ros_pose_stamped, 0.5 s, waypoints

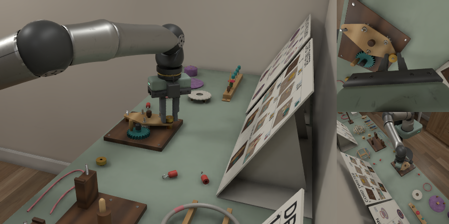R 481 -458 828, 0 0 -100, 60 -80 0, 23. Camera -370 -765 1260, 85 31 -42, 34 -94 0
pose: {position: {x: 0.4807, y: -0.4584, z: 0.8280}, orientation: {x: -0.948, y: -0.318, z: 0.000, w: 0.000}}
gripper: {position: 0.0232}

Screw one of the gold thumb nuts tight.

pose: {position: {x: 0.4788, y: -0.4577, z: 0.8279}, orientation: {x: -0.972, y: 0.233, z: -0.001, w: -0.001}}
gripper: {position: 0.0152}
